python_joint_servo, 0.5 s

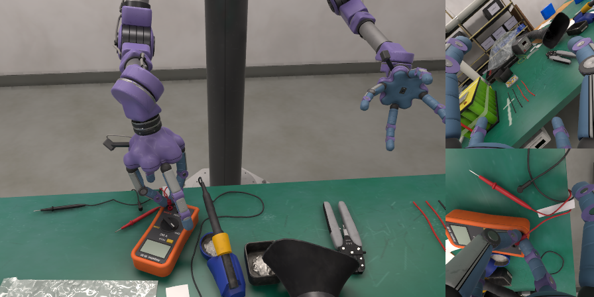R joints 25 11 80 55 -115 -68, 670 -323 61, 20 11 -97, -27 96 5, 0, tips 0 -9 179, 115 0 177, -1 11 179, -115 0 177. L joints -14 31 98 132 -27 7, 625 316 156, 89 -46 -7, -45 -88 13, 195, tips 0 110 179, 110 0 179, 0 -110 179, -110 0 179. Camera 1329 -363 723, -76 20 -62, 25 97 0
right.servo_j([0.438, 0.196, 1.391, 0.962, -2.004, -1.190])
right.gripper.move(0.000)
right.move_thumb(0.000, -0.009, 0.179)
right.move_index(0.115, 0.000, 0.177)
right.move_middle(-0.001, 0.011, 0.179)
right.move_ring(-0.115, 0.000, 0.177)
left.servo_j([-0.236, 0.542, 1.713, 2.307, -0.469, 0.123])
left.gripper.move(0.195)
left.move_thumb(0.000, 0.110, 0.179)
left.move_index(0.110, 0.000, 0.179)
left.move_middle(0.000, -0.110, 0.179)
left.move_ring(-0.110, 0.000, 0.179)

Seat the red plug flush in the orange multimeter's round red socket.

right.servo_j([0.436, 0.194, 1.388, 0.960, -2.004, -1.191])
right.move_thumb(-0.001, 0.013, 0.164)
right.move_middle(0.001, -0.022, 0.155)
left.servo_j([-0.236, 0.542, 1.712, 2.306, -0.470, 0.123])
